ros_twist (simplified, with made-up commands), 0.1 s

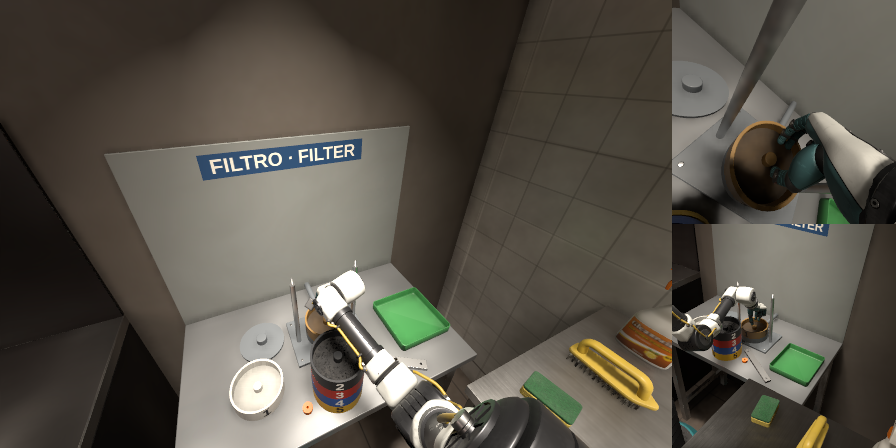R 520 -393 107, 0 0 -100, 98 -18 0, 36, tips 15 22 124, 24 72 125, 6 72 125, -10 40 66, -21 39 60. Base. Camera 62 -62 790, 66 -54 -52, -63 -78 0

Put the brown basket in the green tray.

twist: {linear: {x: -0.008, y: 0.006, z: -0.090}, angular: {x: 0.00, y: 0.00, z: 0.00}}
gripper: {position: 0.036}
thumb: {thumb_x: 0.000, thumb_y: 0.000, thumb_z: 0.000}
index: {index_x: 0.000, index_y: 0.000, index_z: 0.000}
middle: {middle_x: 0.000, middle_y: 0.000, middle_z: 0.000}
ring: {ring_x: 0.000, ring_y: 0.000, ring_z: 0.000}
little: {little_x: 0.000, little_y: 0.000, little_z: 0.000}
cmd_vel: {linear: {x: 0.000, y: 0.000}, angular: {z: 0.00}}
